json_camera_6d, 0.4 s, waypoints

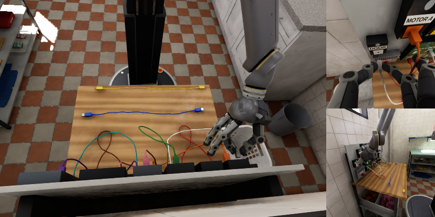R 243 130 605, -12 94 32, -99 -12 -2, 9, tips 0 -19 176, 30 93 177, 0 13 178, -30 94 177. Camera 1565, 11 -47 -88
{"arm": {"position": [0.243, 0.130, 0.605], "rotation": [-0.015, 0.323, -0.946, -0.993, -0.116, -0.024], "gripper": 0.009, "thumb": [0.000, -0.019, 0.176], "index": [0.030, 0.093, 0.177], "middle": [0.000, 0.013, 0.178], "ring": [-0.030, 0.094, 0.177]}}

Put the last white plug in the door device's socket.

{"arm": {"position": [0.242, 0.146, 0.596], "rotation": [-0.007, 0.310, -0.951, -0.994, -0.109, -0.028], "gripper": 0.000, "thumb": [0.000, -0.010, 0.172], "index": [0.030, 0.093, 0.177], "middle": [0.000, -0.001, 0.171], "ring": [-0.030, 0.093, 0.177]}}
